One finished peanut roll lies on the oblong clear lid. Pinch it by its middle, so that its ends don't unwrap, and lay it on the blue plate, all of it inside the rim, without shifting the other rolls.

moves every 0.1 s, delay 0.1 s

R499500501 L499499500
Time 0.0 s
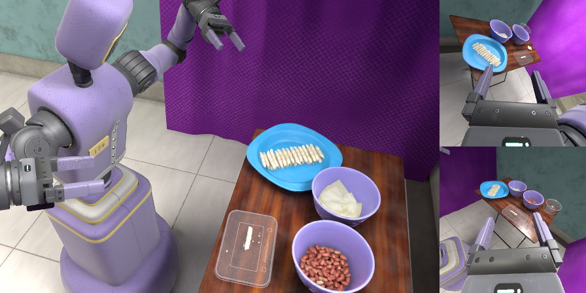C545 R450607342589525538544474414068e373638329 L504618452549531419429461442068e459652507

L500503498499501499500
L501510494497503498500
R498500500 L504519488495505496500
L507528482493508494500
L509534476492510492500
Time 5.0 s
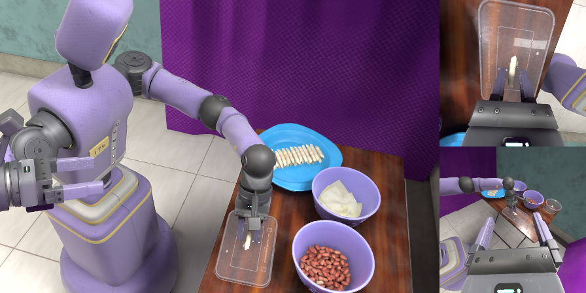C545 R450607341589525538544474414068e373638329 L511678357492593465402500522024e493644425

hold
hold
hold
hold
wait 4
L499492502500499500500
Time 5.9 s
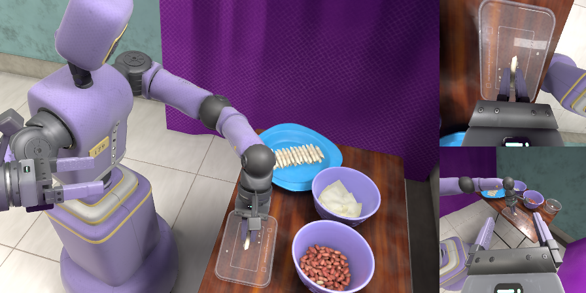C545 R450607341589525538544474414068e373638329 L511678357492593465402500521009e493644425

L500485504500496500500
L503480507500488499500
L508478511499481499500
L512479516499476500500
L514481519500472501500
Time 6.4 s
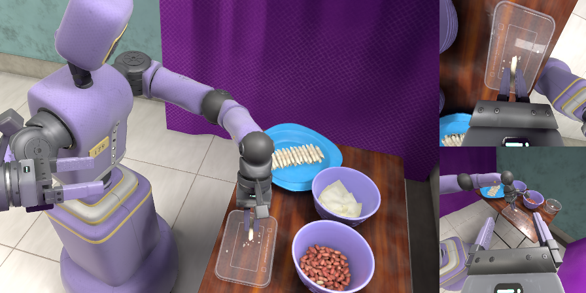C545 R450607341589525538544474414068e373638329 L513670360499593464400501504009e495641428

L516484522500470501500
L518486524500470500500
L519489526500471500500
L519492526500471500500
L519494526500471500500
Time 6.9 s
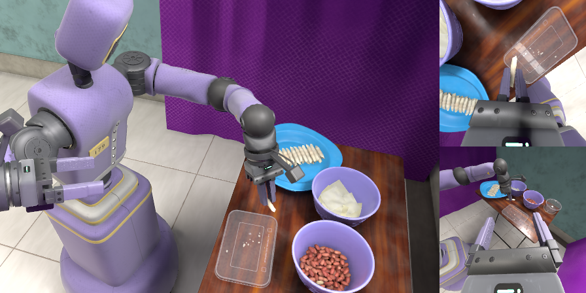C545 R450607341589525538544474414068e373638329 L523662371518593468413500451009e498638436

L519495527500471500500
L519497527500471500500
L519499528500470500500
L519500528500470500500
L518501527501471500500
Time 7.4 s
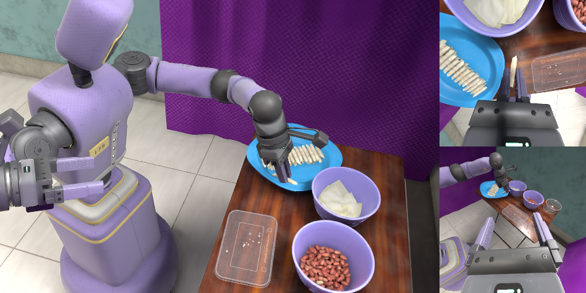C545 R450607341589525538544474414068e373638329 L534660386532593482453499412009e500637443

L517504527501471500500
L517505526500472500500
L514507523500475500500
L511508519500480499500
L508510515500486499500
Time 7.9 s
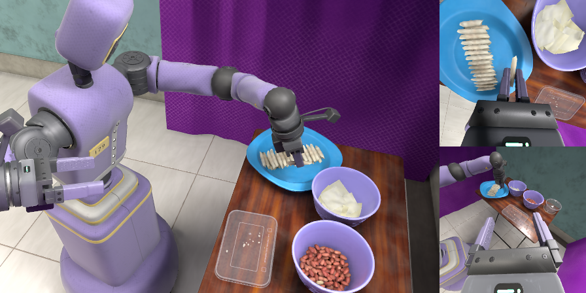C545 R450607341589525538544474414068e373638329 L544663399535594501505500400009e500637445

L506511511500491500500
L503508507
L500505503
hold
hold
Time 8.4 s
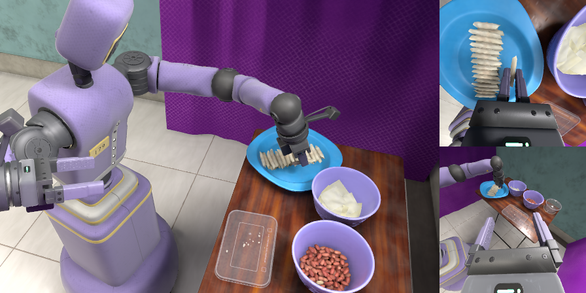C545 R450607341589525538544474414068e373638329 L547668404535593507520500402009e500639446

hold
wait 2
L498504501
L498508501
L498513501
L498516501500499500500
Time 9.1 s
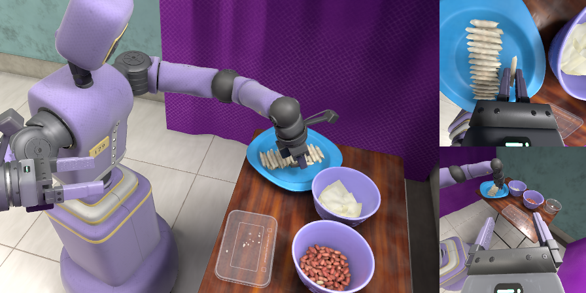C545 R450607341589525538544474414068e373638329 L547670404535593507520500402009e500640446

L499516501
L499513501
L499508502
L499505502
hold
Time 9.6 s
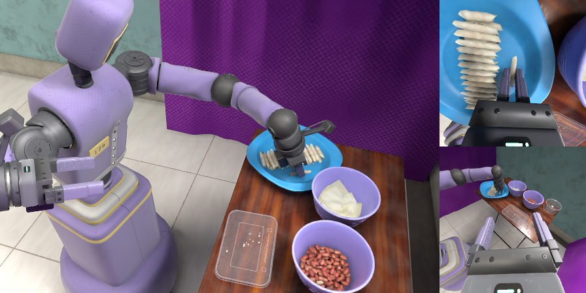C545 R450607341589525538544474414068e373638329 L547677404535593508521500402009e500644447

L499500501
hold
hold
L499499501500500500506
hold
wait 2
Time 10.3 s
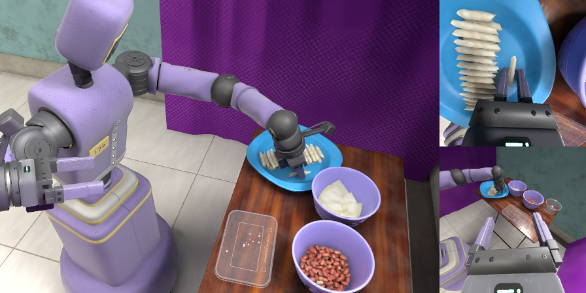C545 R450607341589525538544474414068e373638329 L547678404535593508521500402015e499644447

L499497502
L499493502
L498486501
L496478501
L494470500500500500540
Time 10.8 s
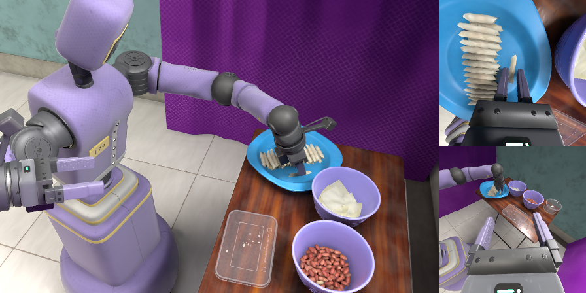C545 R450607341589525538544474414068e373638329 L546673404535593508521500402015e500643446

L492464500500500500540
L490465499500500500540
L489470499500500500540
L490477500500500500533e499484498
L493485501e499486500
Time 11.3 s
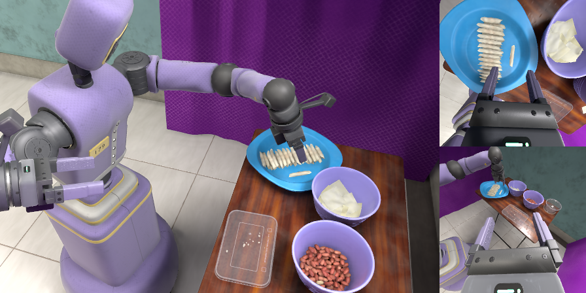C545 R450607341589525538544474414068e373638329 L542657403535593508520500402049e500634445

L496491501
hold
hold
hold
hold
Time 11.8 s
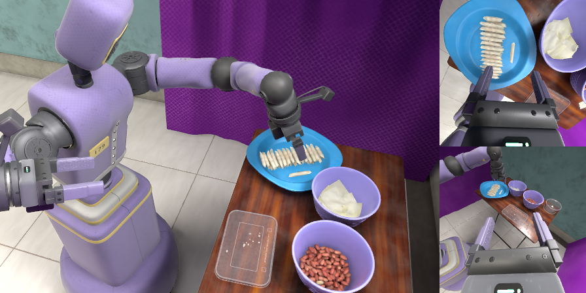C545 R450607341589525538544474414068e373638329 L541653402535593508521500402068e500630445

hold
hold
hold
hold
hold
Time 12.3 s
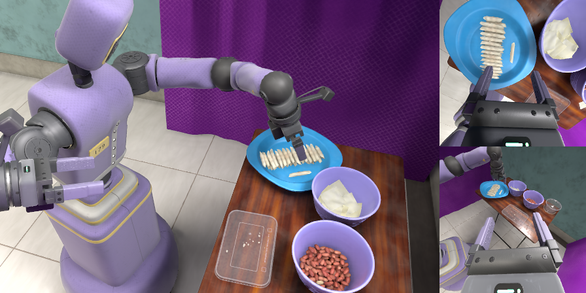C545 R450607341589525538544474414068e373638329 L541653402535593508521500402068e500630445

done
